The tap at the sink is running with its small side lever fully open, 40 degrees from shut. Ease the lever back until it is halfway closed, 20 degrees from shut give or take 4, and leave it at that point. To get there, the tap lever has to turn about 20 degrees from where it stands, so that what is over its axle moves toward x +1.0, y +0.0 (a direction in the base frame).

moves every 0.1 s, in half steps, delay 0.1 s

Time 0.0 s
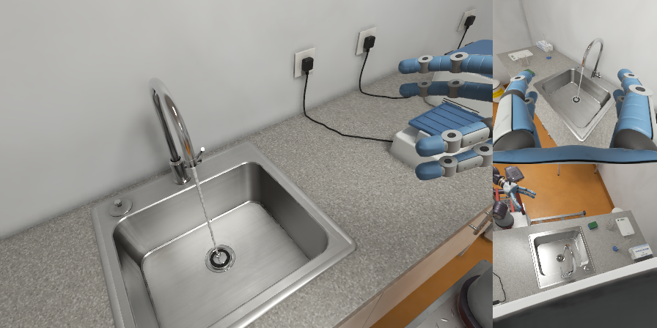C542 R545553318408530527525489596126t518426647i518574647m482574647r482426647e694555311

hold
R493502506499502497500t500504500i500496500m500496500r500504500
R481506516498508495500t500505500i500495500m500495500r500505500
R462512531495514492500
R449520544491518490500t500504500i500496500m500496500r500504500
R441528554488520487500t500503500i500496500m500496500r500504500
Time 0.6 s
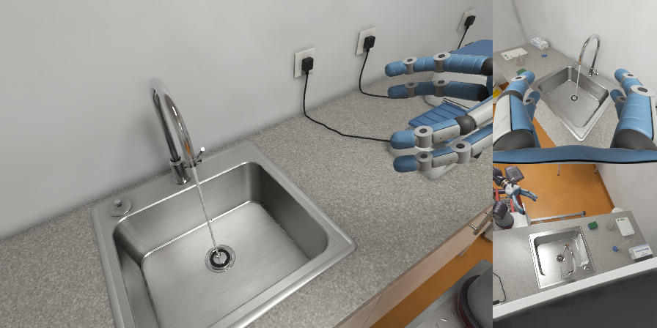C542 R540554322412534532531491595121t518431647i518569647m482569647r482431647e690551308

R440534561487520484500t500503500i500496500m500496500r500504500
R441540563487520484500t500503500i500496500m500496500r500504500
R443544564486520486500t500503500i500496500m500496500r500504500
R443546564483520487500t500503500i500496500m500496500r500504500
R446550563483518487500t500503500i500496500m500496500r500504500
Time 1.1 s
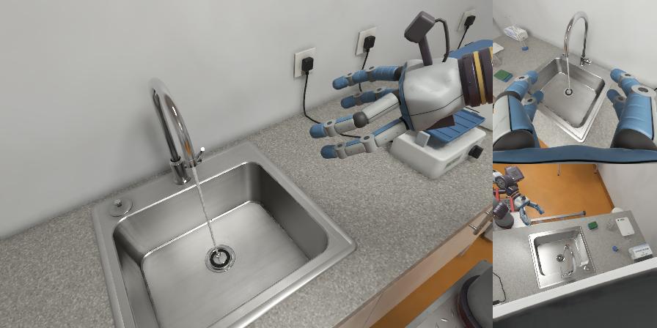C542 R526564337423549541546497589109t518437647i518562647m482562647r482438647e669540298

R446552563485518488500t500503500i500496500m500496500r500504500
R448554562485516488500t500503500i500496500m500496500r500504500
R449558560483516489500t500503500i500496500m500496500r500504500
R450558558482514491500t500503500i500496500m500496500r500504500
R448560557484514492500t500503500i500496500m500496500r500504500
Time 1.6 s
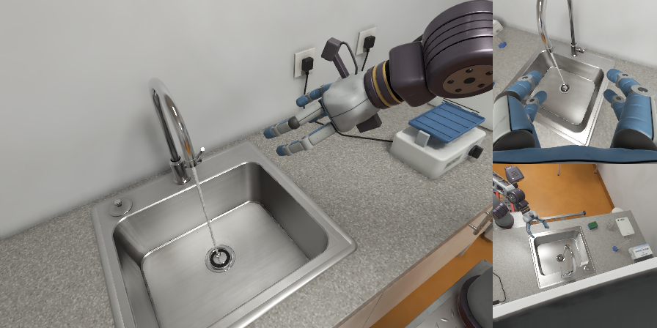C542 R513578353435563543558504581099t518441647i518556647m482556647r482444647e646533298

R448560557484514492500t500503500i500496500m500496500r500504500
R449562555484514492500t500504500i500496500m500496500r500504500
R449562553483512494500t500504500i500496500m500496500r500504500
R446562550485510494500t500504500i500496500m500496500r500504500
R445562549484510496500t500503500i500496500m500496500r500504500
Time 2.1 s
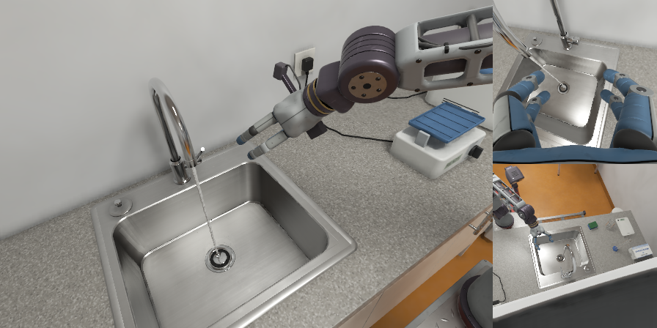C542 R500594366445574539567511573088t518447647i518551647m482551647r482449647e623531305

R443564547484510496500t500503500i500496500m500496500r500504500
R442562546484510498500t500504500i500496500m500496500r500504500
R439562543485508499500t500504500i500496500m500496500r500504500
R437562540487508501500t500504500i500495500m500495500r500505500
R434562537487508501500t500503500
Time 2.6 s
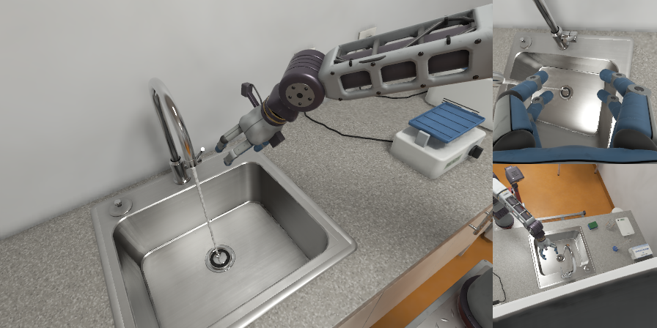C542 R486610377450580533573518565077t518452647i518545647m482545647r482455647e601535316

R431560534487506501500t500503500i500495500m500495500r500505500
R432554527489504502500t500503500i500495500m500495500r500505500
R438546521490504505500t500504500i500495500m500495500r500505500
R449536517492504503500t500504500i500495500m500495500r500505500
R458528514492502503500t500505500i500495500m500495500r500505500
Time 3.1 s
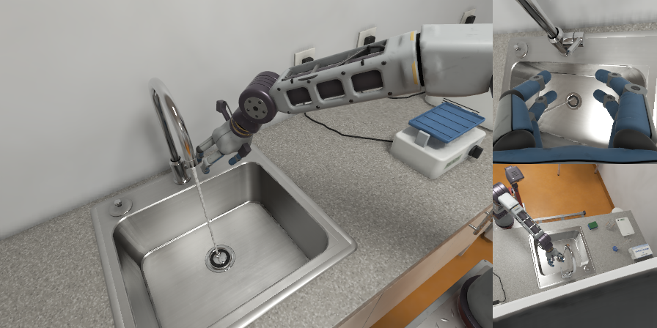C542 R470623384451583527576526559065t518457647i518538647m482538647r482462647e582543326

R467520507t500505500i500495500m500495500r500505500
R479514505497500503500t500505500i500495500m500495500r500505500
R489508502t500505500i500495500m500495500r500505500
R495502502t500505500i500495500m500495500r500505500
Rt500505500i500494500m500494500r500506500
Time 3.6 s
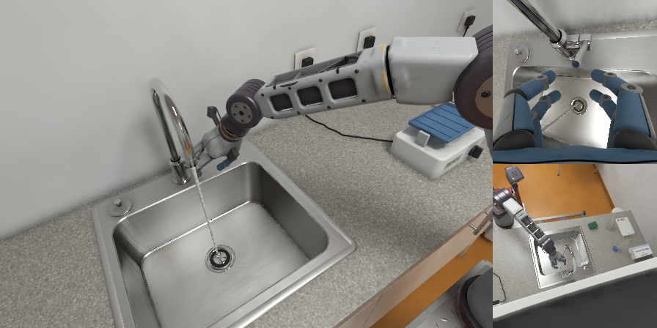C542 R463627386449583524576529558051t518465647i518532647m482532647r482468647e576548329

Rt500506500i500494500m500494500r500506500
Rt500506500i500494500m500494500r500506500
Rt500506500i500494500m500494500r500506500
Rt500506500i500494500m500494500r500506500
Rt500506500i500494500m500494500r500506500
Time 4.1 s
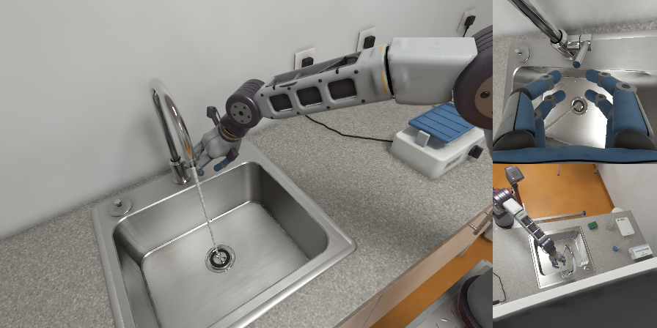C542 R463627386449583525576529558036t518473647i518524647m482524647r482476647e575548329

Rt500506500i500494500m500494500r500506500
Rt500506500i500494500m500494500r500506500
Rt500506500i500494500m500494500r500506500
Rt500506500i500494500m500494500r500506500
Rt500506500i500494500m500494500r500506500
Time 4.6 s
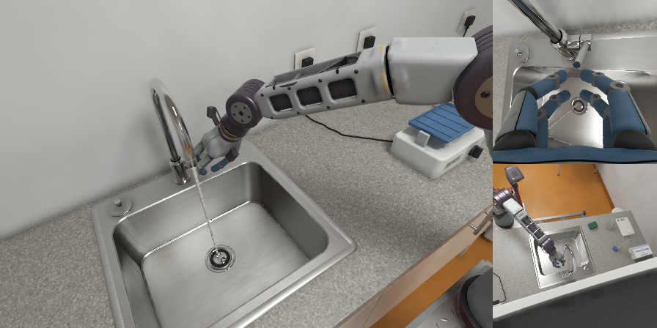C542 R463627386449583525576529558016t518483647i518515647m482515647r482485647e575548329

Rt500506500i500494500m500494500r500506500
Rt500506500i500494500m500494500r500506500
Rt500506500i500494500m500494500r500506500
Rt500506499
R500502506t500503499i500495498m500494498r500506498
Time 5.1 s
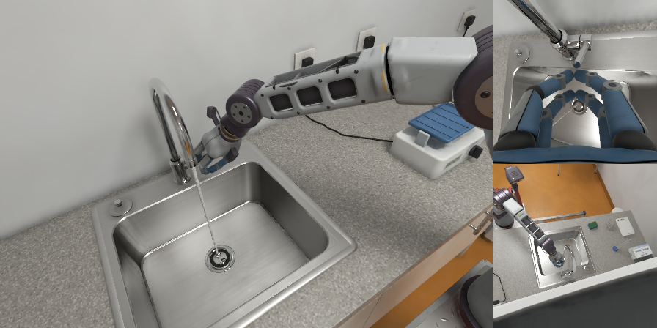C542 R463627386449583525576529558000t518492647i518507647m482507648r482493648e575548329

R502504511t500512494i500481490m500481490r500519490
R501506515t500508496i500486493m500486493r500514493
R498502516t500504498i500494497m500493497r500507497
R496498516t500503499i500495498
R495492513m500494497r500506497
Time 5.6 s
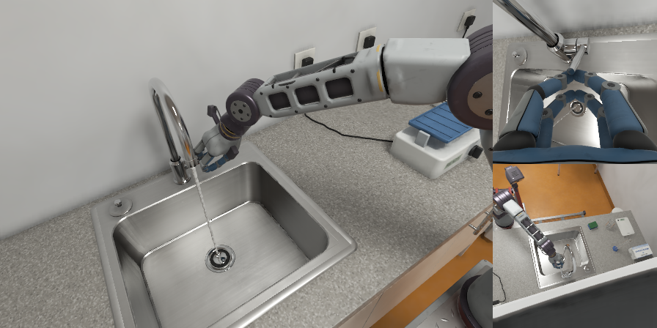C542 R463628389449583524576529558000t518493646i518505647m482506647r482494647e575549331

R495490513m500494497r500506497
R493488512t500506497i500490495m500490495r500510495
R492484514t500516491i500476486m500475486r500525486
R492484516t500526483i500464473m500463473r500537473
R492486516t500528481i500460469m500460469r500540469
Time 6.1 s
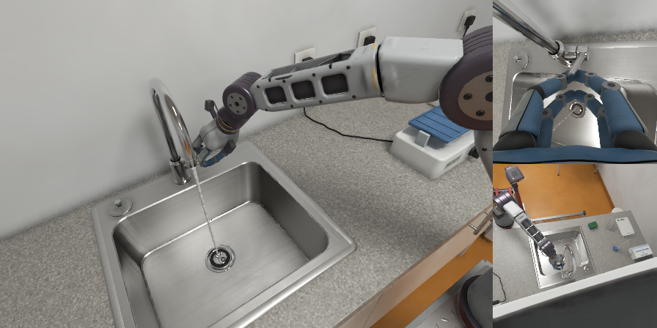C542 R462626392450583524576529558000t518494646i518505646m482505646r482495646e574550332

R492486514
R492488514t501527483i500461470
R492488514
R494490510
R497492507t500527483
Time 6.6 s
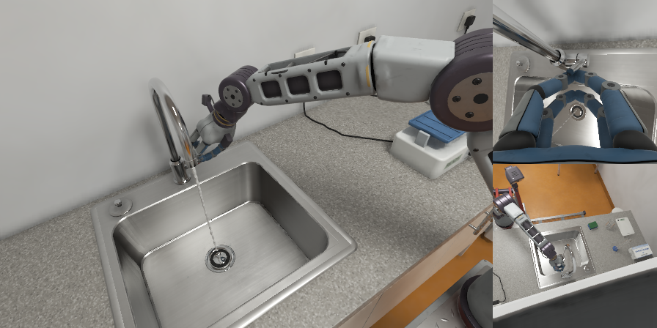C542 R460624395450583524576529558000t518495645i518504646m482505646r482495646e572552334

R498492506
hold
hold
hold
R507498492t500522487i500465476m500465476r500535476
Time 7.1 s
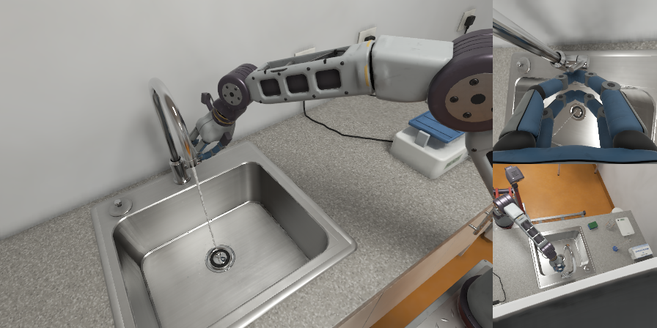C542 R460623395450583524576529558000t518495645i518504646m482505646r482495646e572552335

R515498482t500493504i500498500m500497500r500503500
R532490472t500449506i500548506m500548506r500452506
R546478470t500437503i500564502m500563502r500437502
R559456474t500448498i500564498m500563497r500437497
R568442479t500471494
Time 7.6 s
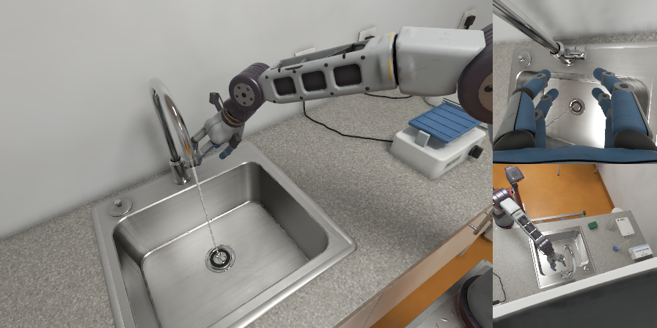C542 R467620390449582525576530558090t518444652i518549653m482549653r482451653e578547331

R575428484t500487495m500516495r500484495
R579422485t500493497
R576422486
R571428489t500501500
R557442490
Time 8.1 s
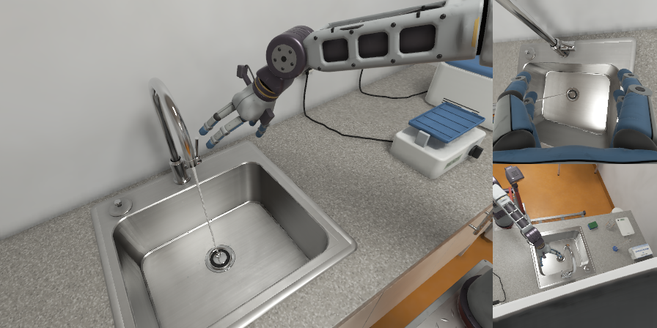C542 R485602386449582525576530558126t518425646i518573647m482574646r482426646e595538323

R547454490
R533470491
R522478493
R510492497
hold
